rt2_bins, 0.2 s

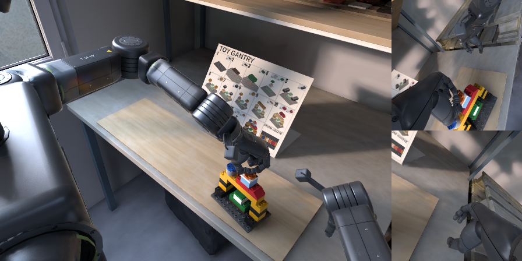R 576 -221 90, 0 0 -100, 100 6 0, 43, tips 16 17 125, 23 76 126, 6 76 125, -10 40 66, -22 39 59. L 465 -14 158, 0 0 -100, -91 42 0, 0, tips 18 -40 103, 20 -51 104, 7 -43 71, -10 -40 63, -21 -39 56. Base. Camera 73 -343 705, 43 64 -63, 83 -56 0

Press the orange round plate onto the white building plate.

0 128 128 128 128 128 128 140 128 128 128 128 128 128 128 128 128 128 128 128 128 128 128 127 129 125 128 128 128 255 127 130 130 128 125 130 128 128 127 128 128 127 129 127 127 128 128 128
